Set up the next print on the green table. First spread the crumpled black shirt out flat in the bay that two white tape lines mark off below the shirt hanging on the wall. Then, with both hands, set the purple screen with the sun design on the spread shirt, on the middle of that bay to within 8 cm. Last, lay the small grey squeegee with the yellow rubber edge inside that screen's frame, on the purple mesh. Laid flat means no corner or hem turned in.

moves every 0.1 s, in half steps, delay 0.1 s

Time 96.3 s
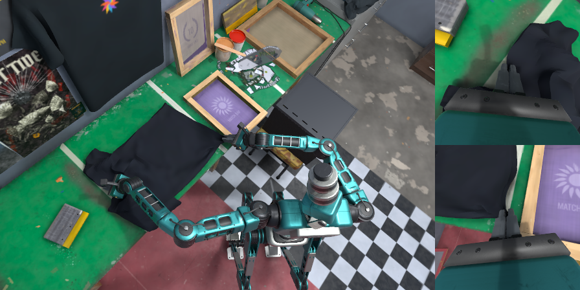C565 R548815402432567530540500592006e659776378 L412826338434574515522500598005e503772282

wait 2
L484476491499498497500e498508506
L466454484499496497500e496512514
L453468476500494500500
L446498473499494502500
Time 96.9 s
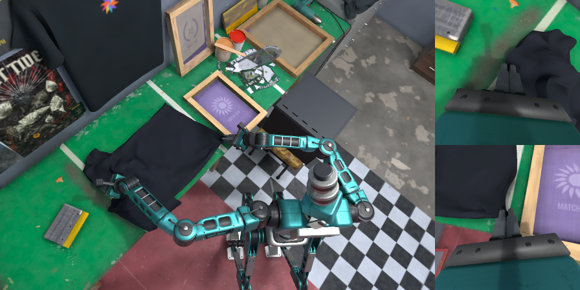C565 R548815402432567530540500592006e659776378 L407820335435575513520500598005e502774285

L453524476501494503500
L468536483501496503533
L483524489500498500500
hold
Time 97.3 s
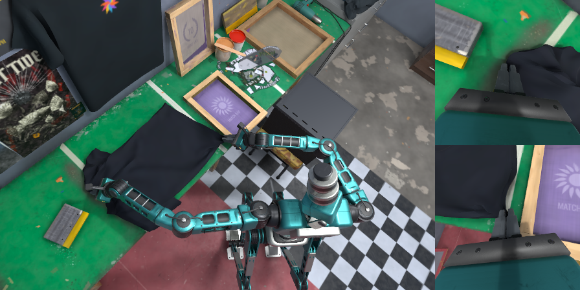C565 R548815402432567530540500592006e659776378 L399825331434574511516500599006e500777292

hold
hold
hold
hold
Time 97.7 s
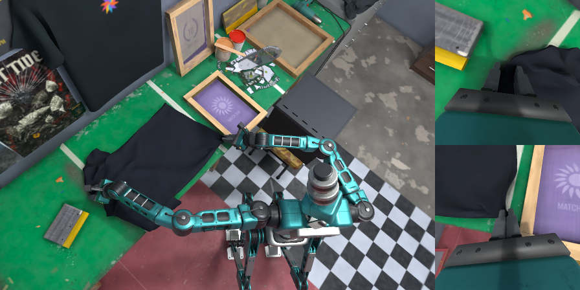C565 R548815402432567530540500592006e659776378 L398825330434575511516500599037e500777292

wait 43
L500494500
L504468500
L509436499
L512422498
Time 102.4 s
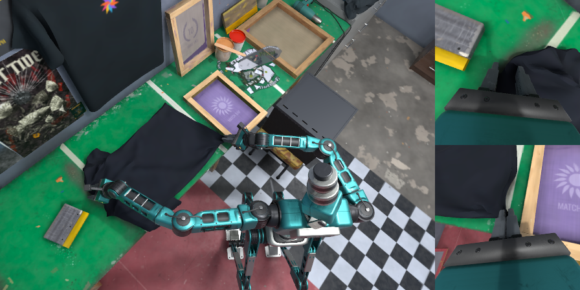C565 R548815402432567530540500592006e659776378 L399820330434575511516500599038e501776290

L512424498
L512424498
L512430498
L507458499
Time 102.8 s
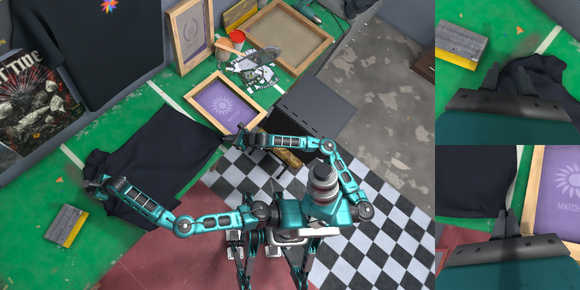C565 R548815402432567530540500592006e659776378 L401805330434575511516500599038e501774288

hold
hold
L500500500
hold
